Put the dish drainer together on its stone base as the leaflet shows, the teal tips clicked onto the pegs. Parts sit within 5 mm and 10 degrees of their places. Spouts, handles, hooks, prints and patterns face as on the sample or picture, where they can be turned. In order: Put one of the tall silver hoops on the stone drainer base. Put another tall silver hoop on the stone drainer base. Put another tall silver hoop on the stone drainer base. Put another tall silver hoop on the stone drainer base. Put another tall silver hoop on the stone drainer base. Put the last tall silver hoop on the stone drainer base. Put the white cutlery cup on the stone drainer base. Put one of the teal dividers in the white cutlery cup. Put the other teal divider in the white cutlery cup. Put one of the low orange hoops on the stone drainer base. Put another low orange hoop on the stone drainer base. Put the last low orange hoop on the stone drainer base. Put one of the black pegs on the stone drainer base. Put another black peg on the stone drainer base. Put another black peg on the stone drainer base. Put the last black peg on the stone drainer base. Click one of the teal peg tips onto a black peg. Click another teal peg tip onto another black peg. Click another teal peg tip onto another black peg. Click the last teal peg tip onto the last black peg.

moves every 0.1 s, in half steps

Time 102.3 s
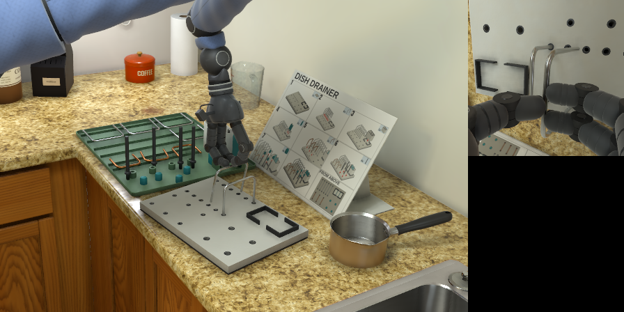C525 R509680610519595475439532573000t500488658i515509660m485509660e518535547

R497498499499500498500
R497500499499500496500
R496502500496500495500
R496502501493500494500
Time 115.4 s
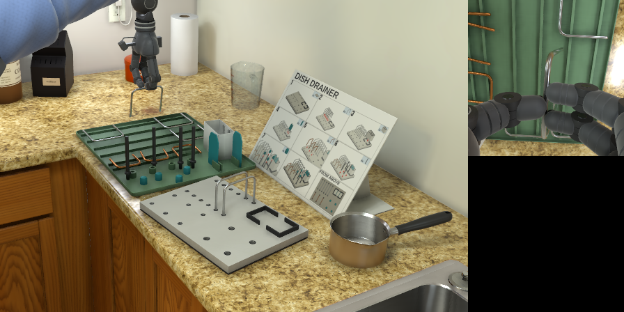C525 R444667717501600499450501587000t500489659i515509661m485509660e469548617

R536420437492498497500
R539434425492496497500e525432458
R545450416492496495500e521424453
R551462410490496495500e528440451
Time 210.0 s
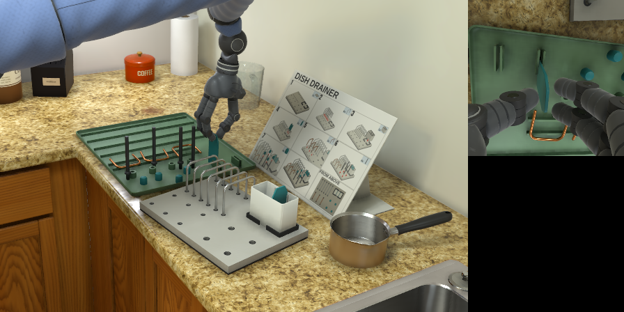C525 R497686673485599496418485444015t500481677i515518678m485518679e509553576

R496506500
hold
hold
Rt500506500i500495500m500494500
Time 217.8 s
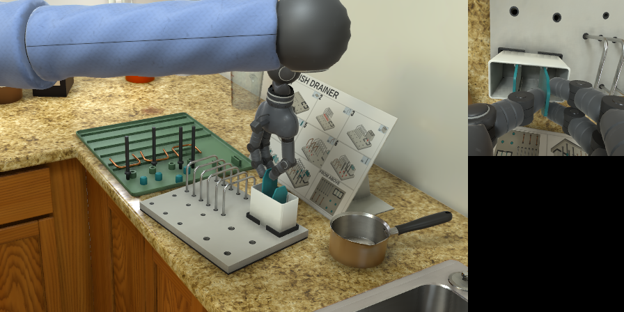C525 R531674591496599511432489573000t500489677i515511678m485509679e529559478

R496534500500500500500
R496526500
R496520500
R497512499
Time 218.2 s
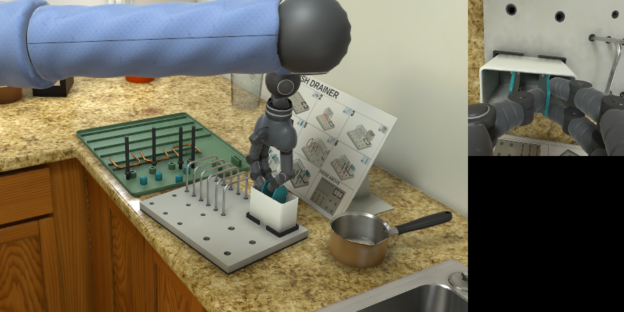C525 R531681591496599510432489573000t500489677i515511678m485509678e529560479

hold
R497504497
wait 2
Rt500504499i500497499m500497499
R497502499t500499500i500499500m500499500
R497500499t500498500i500501500m500501500
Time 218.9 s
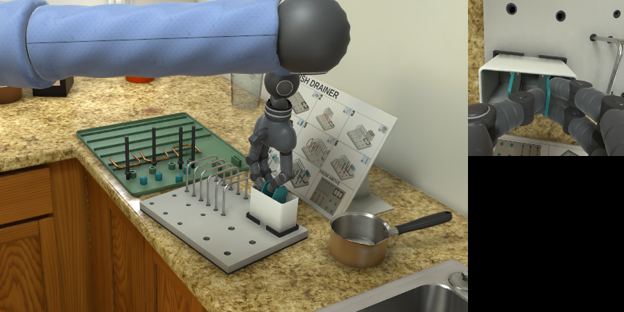C525 R531681591496599510432490573000t500488677i515512678m485510679e529560480

Rt500497500i500503500m500503500
R499498496t500496500i500504500m500504500
R499494496t500496500m500504500
R497484499t500496500i500501500
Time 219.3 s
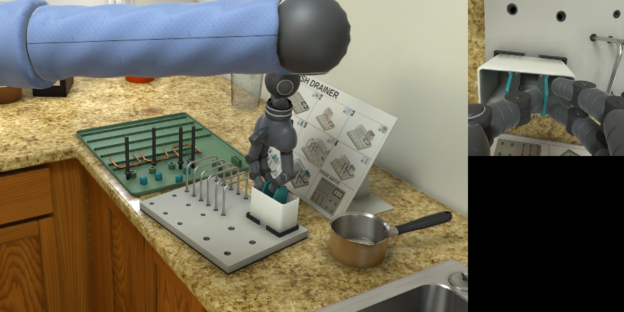C525 R531680591496599510432490573007t500485677i515515678m485514679e529560480

R497472499t500496501
R496460500t500497500m500501500
R496454500t500499500
R496462500t500501500
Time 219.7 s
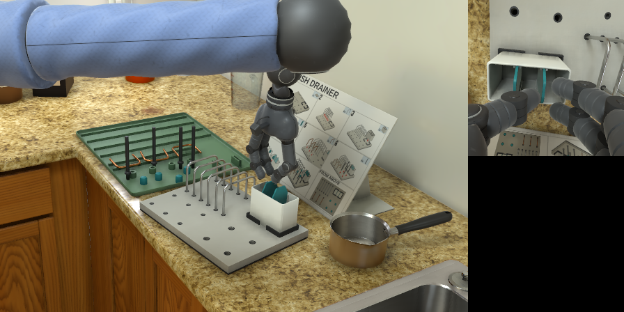C525 R531673590496599511432489573011t500482677i515515678m485515679e529558477

R496472500
Rt500501500
hold
hold
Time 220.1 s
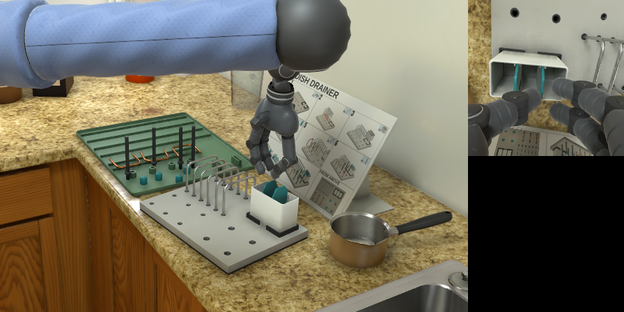C525 R531670591496599511432489573010t500483677i515515678m485515679e528558477

hold
hold
Rt500489504i500510503m500511503
Rt500465508i500535507m500535507
Rt500442504i500553504m500559503
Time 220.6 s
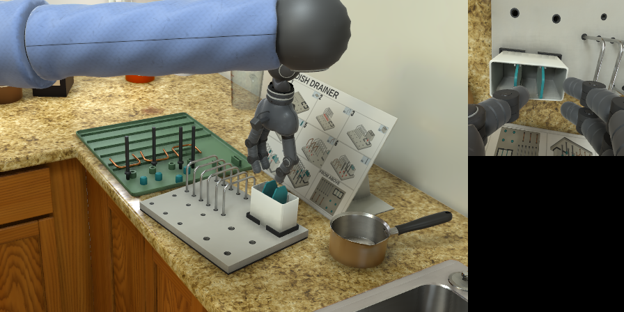C525 R531670591496599511432489573055t500460684i515537684m485538685e528558477

Rt500440495i500561496m500560496
Rt500459492i500543493m500542492
Rt500479494
Rt500492497
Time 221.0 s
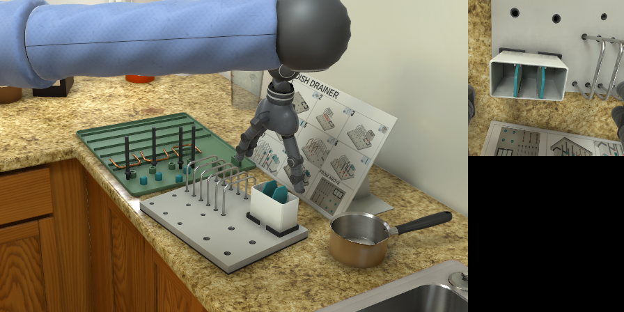C525 R531671591496599511432489573152t500408677i515589679m485589678e528558477

Rt500498499
R497494499t500501500
R497488499e498492501
R496480501
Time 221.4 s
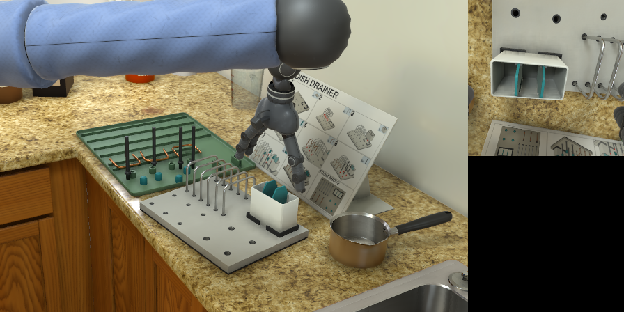C525 R531669590496599511432489573152t500408677i515590678m485590678e528557477

R494470507
R489464511500502500500t500504500i500496500m500496500
R482462524t500512500i500489500m500488500
R475464540497504499500i500489500m500488500
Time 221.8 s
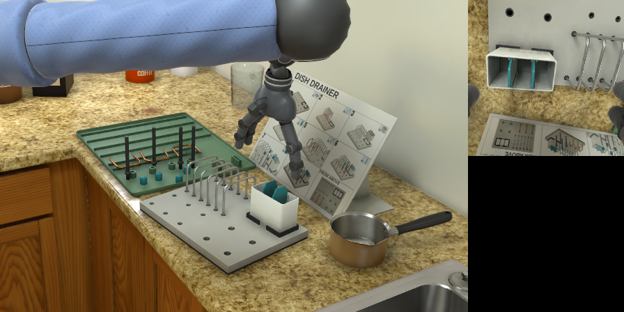C525 R529663594496599511433489573142t500417677i515581679m485581678e528554479

R467472558497504499500t500510499i500490499m500489499
R457482572497506499500t500507499i500490499m500489499e505476580
R449492584497506499500t500506500i500489500m500488500e503478597
R444496593497508499500t500506500i500488500m500487500e501480607
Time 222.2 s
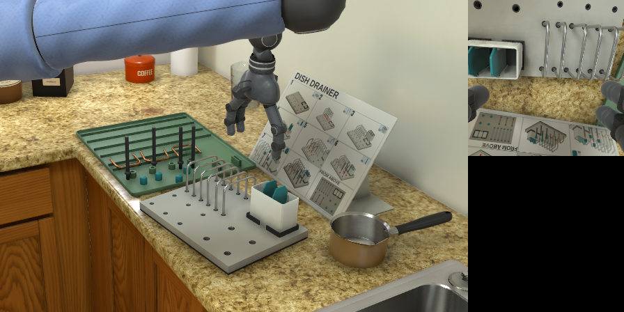C525 R520660611497600508436492577119t500426677i515568678m485567678e529548496

R443500595498508501500t500507500i500488500m500487500e497486608
R445498596498508501500t500508500i500489500m500487500
R443500597497508499500t500508500i500488500m500487500
R441500598497506499500t500509500i500488500m500487497
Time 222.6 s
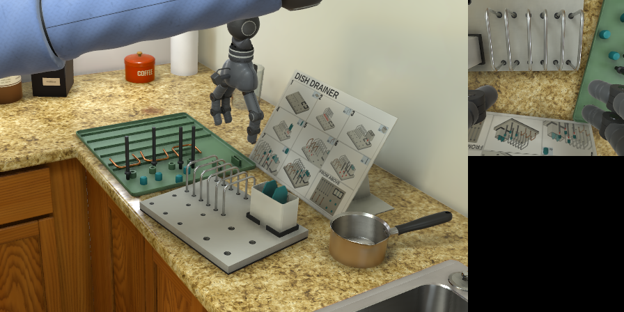C525 R509661631498600506441494581094t500436677i515553678m485551678e527545520

R441500598499506498500t500509500i500488496m500488492e480496609
R443500597499508498500t500510500i500488490m500487484e475494606
R443498595499508498500t500510500i500487483m500488486e470498606
R441500598498508501500t500510498i500489486m500490491e467504607
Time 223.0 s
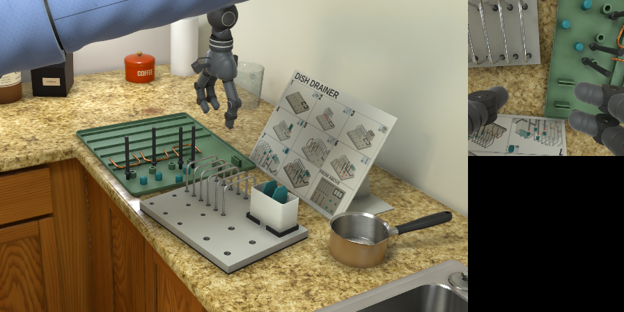C525 R497661652499600504446496584064t500448677i515536664m485533662e522544544

R443502597498508501500t500511491i500490492m500490497e462508607
R443504597499508498500t500512486i500490498m500488499e458510607
R444510594499508498500t500512485i500488500m500489500e454516604
R444514594499508498500t500511490i500490500m500495500e450522603
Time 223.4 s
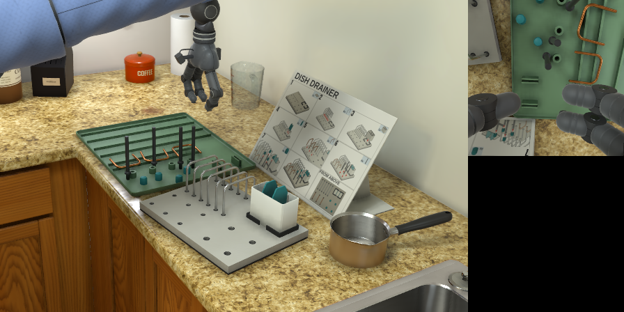C525 R486663673499600502451498587035t500465661i515523660m485521660e512545567

R447526589499506498500t500508496i500495500m500496500e450530597
R449540584499506498500t500506499i500497500m500498500e447536596
R456556575499506498500t500505500e450546586
R461568565500506500500t500506500e454554576
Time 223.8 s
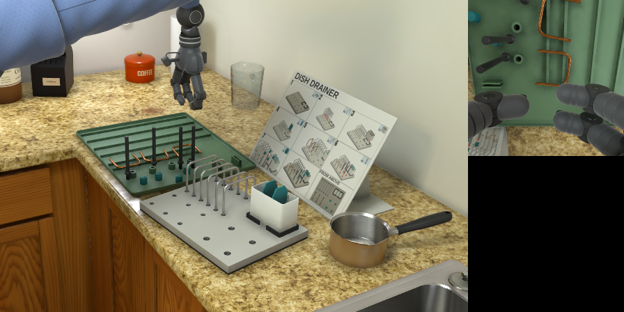C525 R476674691500600500455500589023t500473659i515519660m485518660e501551588

R468580551500504500500t500507500
R477588539t500506500
R484590525501502497500t500501500i500499500m500499500
R489582515t500501499i500497499m500498499
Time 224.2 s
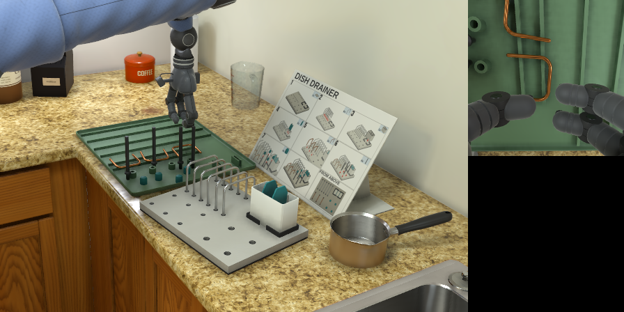C525 R472692699500600499457501590017t500478659i515518660m485518660e493564599

R492566507i500499500m500499500e489548517
R496552501t500503499i500498499m500498499e492534512
R497532499t500502500i500501500m500501500
R497518499
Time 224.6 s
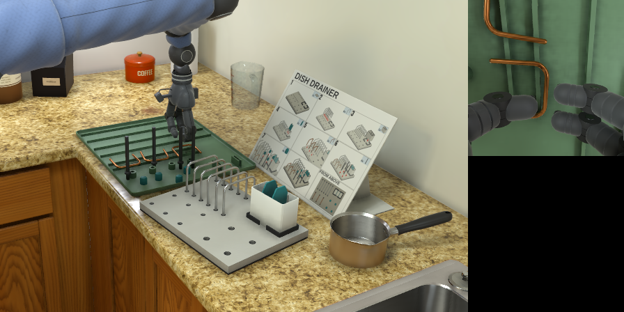C525 R472702699500600499457501590014t500480658i515517660m485517659e492571602

Rt500500501
hold
hold
R495506498
R495514498
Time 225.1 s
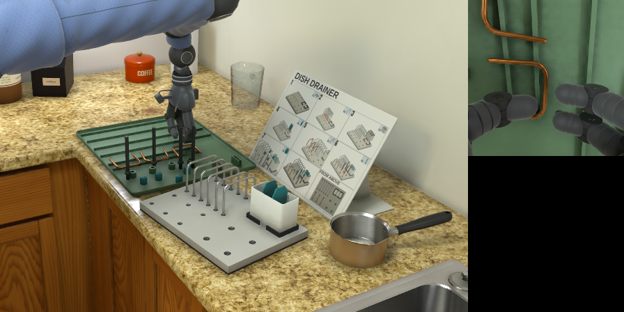C525 R472703699500600500457500590015t500480659i515518660m485518660e492572602

R495520498
R496518500
R496516500
R497512499
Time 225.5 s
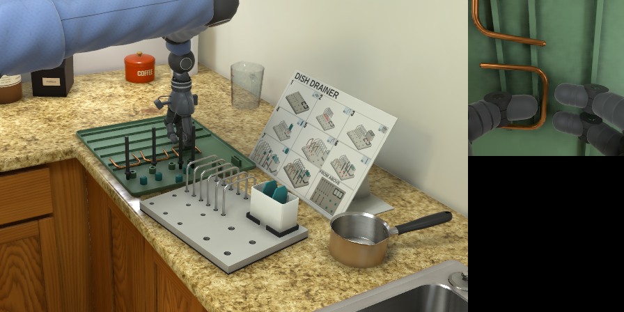C525 R471708699500600500457500590015t500480659i515518660m485518660e491575602

hold
hold
Rt500505500i500496500m500496500
Ri500495500
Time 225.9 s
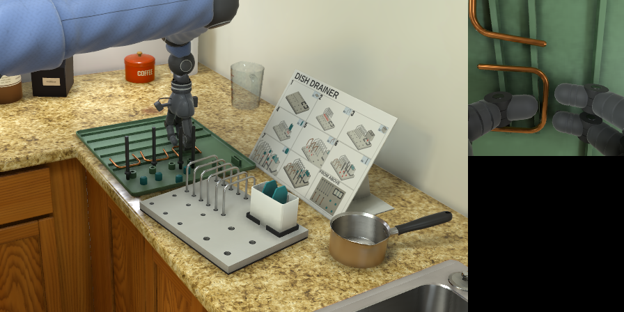C525 R471709699500600500457500590013t500481659i515517660m485517660e491575602

Rt500505500m500495500
Rt500504500i500495500m500495500
Rt500504500i500495500m500495500
R497498499t500504500i500495500m500495500
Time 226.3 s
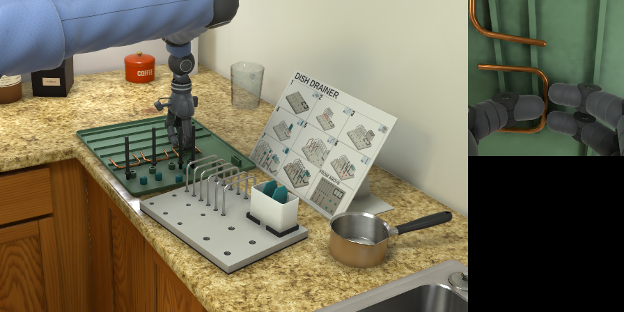C525 R471709699500600500457500590003t500487659i515512660m485512660e491575602

Rt500504500i500496500m500496500
Rt500500499i500500499m500500499
R497500499t500501498i500499498m500499498
Rm500499499
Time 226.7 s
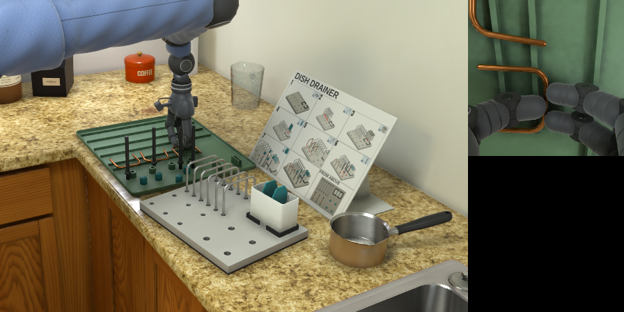C525 R471709699500600500457500590000t500488658i515509660m485510660e491576602

Rt500502499i500498500m500498500
hold
hold
hold
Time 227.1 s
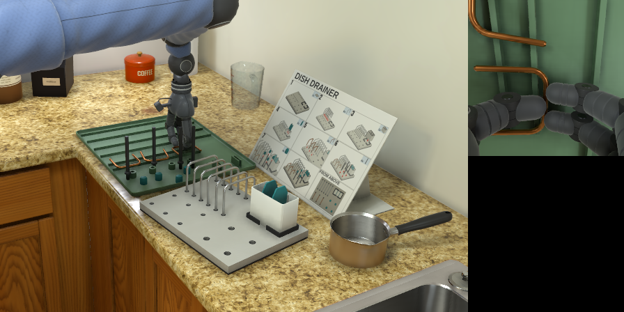C525 R471709699500600500457500590000t500488658i515509660m485509660e491576602

R497490499
R497482499
R496468500
R496454500
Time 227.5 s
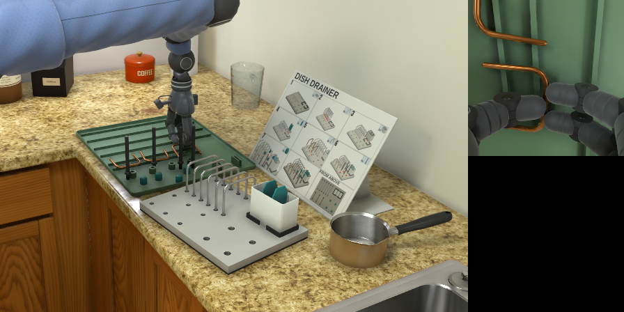C525 R471706699500600500457500590000t500488659i515509660m485509660e492574602

R497434499e504466494
R498420494501500502500e503452492
R498406490
R500404483
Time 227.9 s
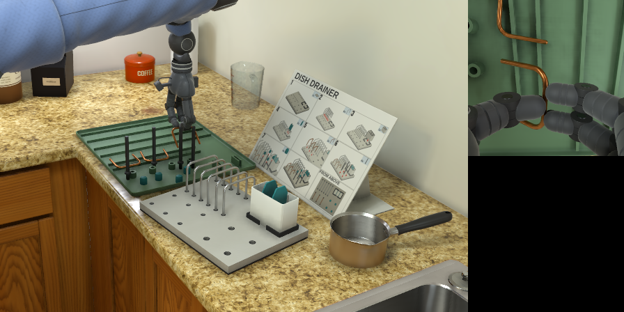C525 R471691698500600501457499590000t500488659i515509660m485509660e494564598

R501398476503498501500
R501402463503498503500
R503408447504496505500e540450437
R505418436507496506500e549454421
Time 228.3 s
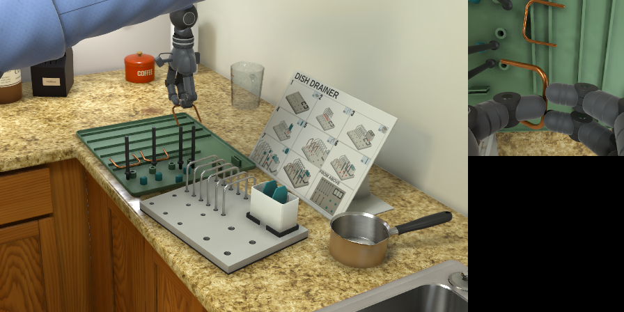C525 R472671691498600504455496589000t500488659i515509660m485509660e501552587

R508430422509494507500
R510444410510494509500
R511460401510494509500
R511472397510494509500
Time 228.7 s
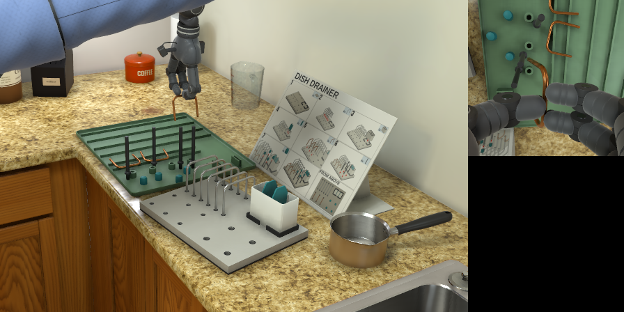C525 R475658673493599512452486587000t500488659i515509660m485509660e515546563

R510484393511494511500e558512366
R509490391511492511500
R509496389511492511500
R510498389513492510500
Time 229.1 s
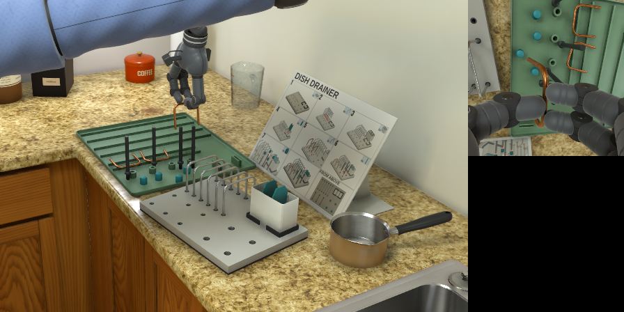C525 R477656650486597520449475583000t500488659i515509660m485509660e526549534

R513500390513492510500e531534347
R511500391513492510500e520534346
R509500391511494511500e512540347
R511502391511494511500e502540340
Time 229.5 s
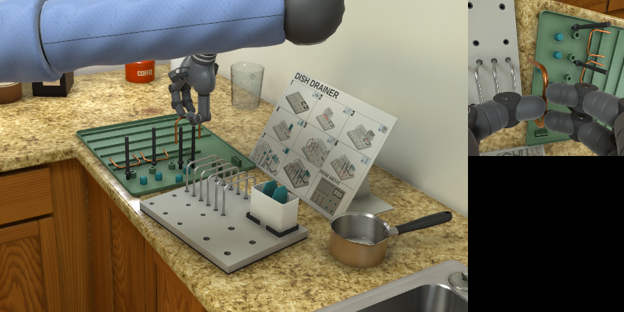C525 R480656627478593528447464577000t500488659i515509660m485509660e531557501

R512508392513492510500
R511516395513492510500
R510528404512494508500
R508544411509494507500
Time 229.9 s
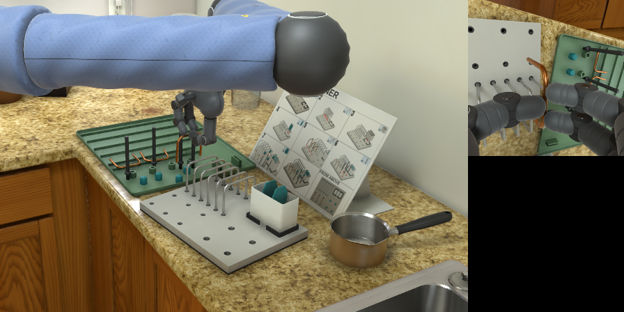C525 R483660605471589536446454570000t500488659i515509660m485509660e527566469

R506560427507494508500
R505570442507496506500
R501576459504498505500e485528450
R500574472503498501500e491520476
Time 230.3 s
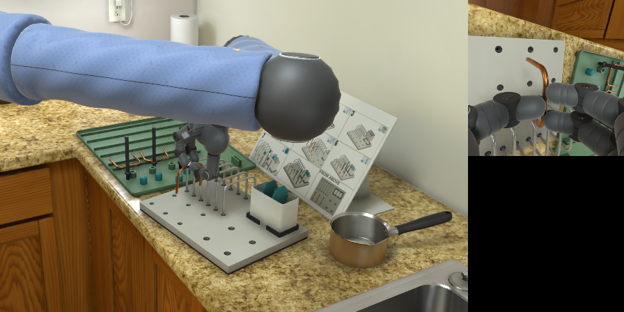C525 R484674592466585539446448566000t500488659i515509660m485509660e523575453

R499562486e498516490
R499548492500500500500e500514496
R499528496e501508497
R497512499
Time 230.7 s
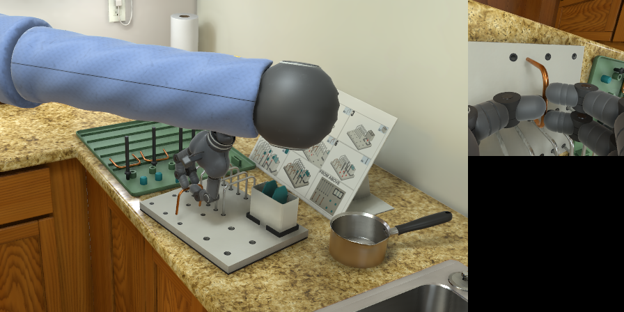C525 R484685590465585540446447566000t500488659i515509660m485509660e523577453

R496504500
hold
hold
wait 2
R497498499499500498500
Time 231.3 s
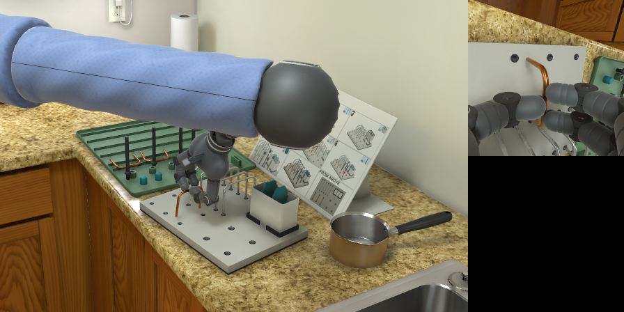C525 R484686590465585540446447566000t500488659i515509660m485509660e523577453

R499498498496500495500
R499500498493500494500
R497502497490500491500
R497504497490500491500
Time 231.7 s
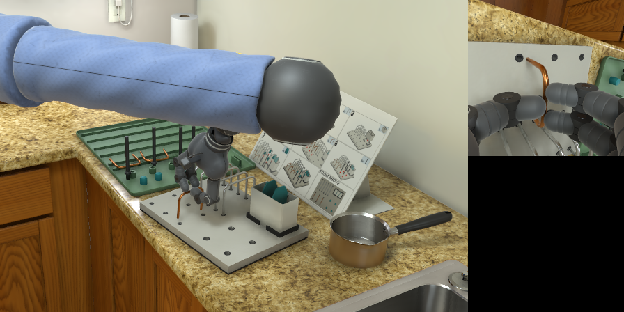C525 R485687589469588536444453568000t500488659i515509660m485509660e524576457

R499502496490500491500
R499500498493500492500
R497500499494500496500
R497500499497500497500
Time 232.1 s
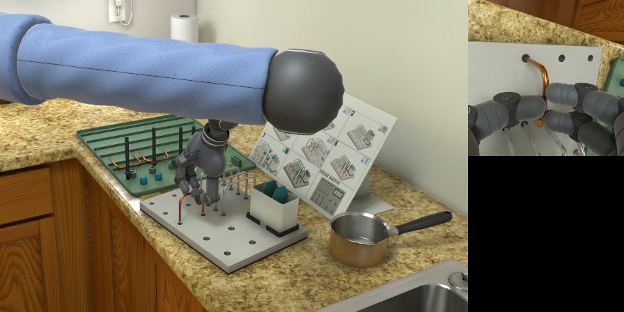C525 R485688589473591531442459570000t500488659i515509660m485509660e526575461

hold
R497496499
hold
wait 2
R496500501
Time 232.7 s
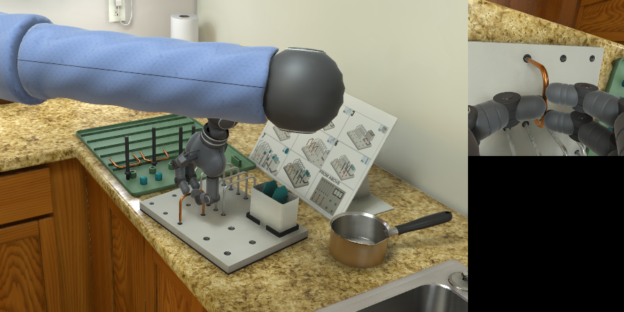C525 R485688589474592530442460571000t500488659i515509660m485509660e526575462

R496502501
R496504500
R497504499
R497504499
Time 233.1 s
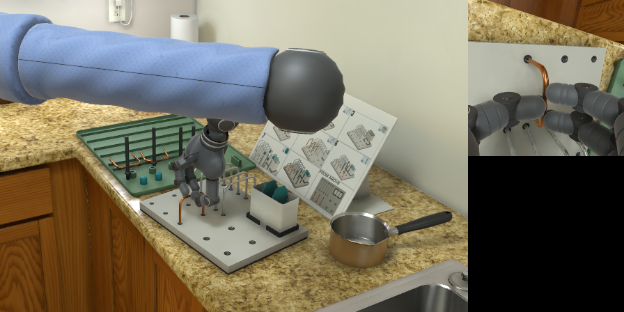C525 R485690589474592530442460571000t500488659i515509660m485509660e526575462

R497500499500502500500t500502499i500498498m500498498
hold
hold
R496500501494500496500i500497499
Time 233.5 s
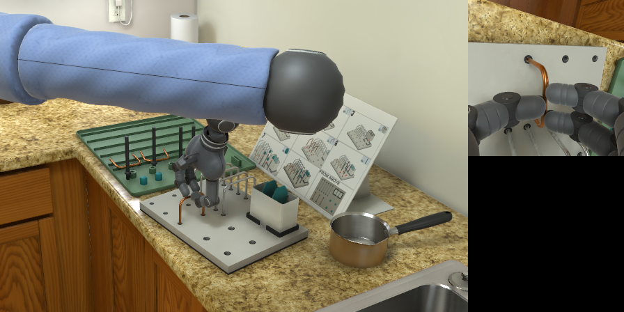C525 R485690589474592530442460571000t500488659i515509660m485509660e526575462

R496504501488500492500t500504498i500496498m500496498
R494506502483500485500t500506497i500495497m500495497
R496510501481500484500
R496514501484500487500e513484561
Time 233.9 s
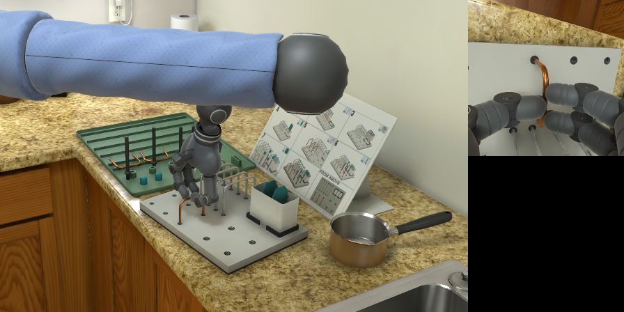C525 R485692589483597520439474575000t500489659i515509659m485509659e529573473

R496518500490500491500
R497518499493500494500
R499518496
R497514499497500499500
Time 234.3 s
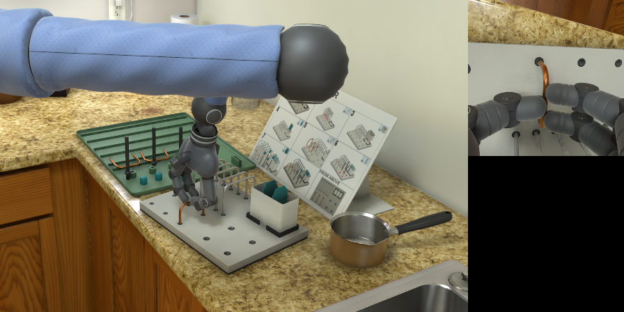C525 R485695589486598516438479576000t500489658i515509659m485509659e530571480

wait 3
R497506499t500502499i500497499m500497499
R497504499t500500501i500499500m500499500
R497502499t500498500i500501500m500501500
R497500499t500497500i500503500m500503500
